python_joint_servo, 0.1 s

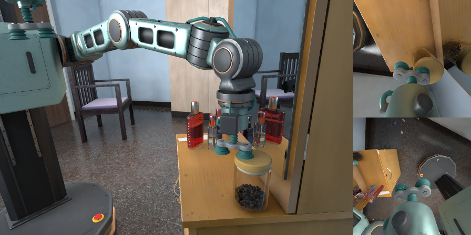R joints 142 2 67 91 65 -52 35, 460 14 960, -1 4 -100, -57 -82 -3, 40. L joints 101 0 -5 31 -12 -69 -65, 750 251 714, 0 1 -100, 97 25 0, 0. Torso joints 457. Camera 927 -91 913, -67 68 -29, 72 69 -5
right.servo_j([2.479, 0.042, 1.175, 1.588, 1.139, -0.910, 0.619])
right.gripper.move(0.040)
left.servo_j([1.756, 0.005, -0.091, 0.538, -0.217, -1.210, -1.137])
left.gripper.move(0.000)
torso.move(0.457)

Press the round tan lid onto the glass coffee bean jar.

right.servo_j([2.478, 0.041, 1.176, 1.588, 1.138, -0.909, 0.620])
left.servo_j([1.748, 0.010, -0.077, 0.510, -0.215, -1.253, -1.139])
